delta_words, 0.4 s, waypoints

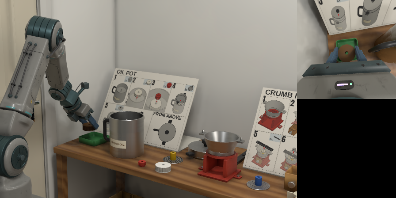R -230 540 1770, 42 76 50, 76 0 -64, 52. Camera 618, 0 24 97, 100 -1 0

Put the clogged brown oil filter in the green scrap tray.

R right 12 down 48 away 11 tipaway 0 close 10
